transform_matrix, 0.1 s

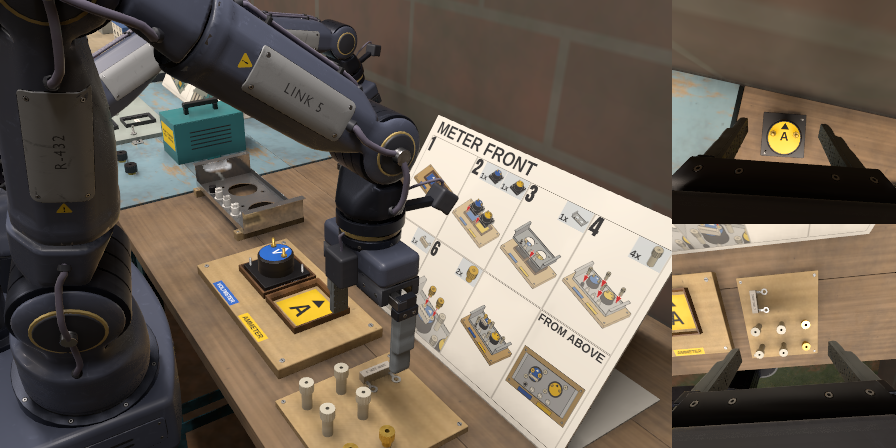R 335 -318 149, 0 0 -100, 0 -100 0, 110. L 763 318 98, 39 5 -92, 13 -99 0, 90. Base. Camera 15 -777 595, 45 74 -49, 85 -52 0
right matrix: 1.000 -0.001 -0.001 0.335 -0.001 -1.000 0.000 -0.318 -0.001 0.000 -1.000 0.149; gripper: 0.110
left matrix: 0.909 0.131 0.395 0.763 0.119 -0.991 0.055 0.318 0.398 -0.003 -0.917 0.098; gripper: 0.090
base: 0.000 0.000 0.000

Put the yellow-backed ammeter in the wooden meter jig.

right matrix: 1.000 -0.002 -0.001 0.335 -0.002 -1.000 0.000 -0.318 -0.001 0.000 -1.000 0.149
left matrix: 0.913 0.131 0.386 0.761 0.119 -0.991 0.054 0.316 0.389 -0.004 -0.921 0.094; gripper: 0.078
base: 0.000 0.000 -0.001
